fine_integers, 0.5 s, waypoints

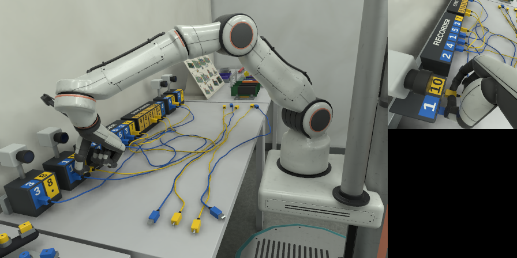R 667 315 31, 38 18 -91, -11 -96 -24, 0, tips 24 51 154, 28 82 157, 9 64 90, -15 61 80, -31 59 73. Base. Camera 86 891 429, 35 -87 -36, -94 -34 -8
66724,31547,3083,-28638,2326,-5474,13,2395,5139,15411,2800,8200,15662,905,6364,8993,-1453,6114,8010,-3111,5905,7258,0,0,0

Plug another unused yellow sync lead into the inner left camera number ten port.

67700,31587,3013,-28649,2538,-5491,0,2759,7451,14211,3024,5914,14209,903,6403,8876,-1453,6114,7913,-3043,5895,7265,6,5,0
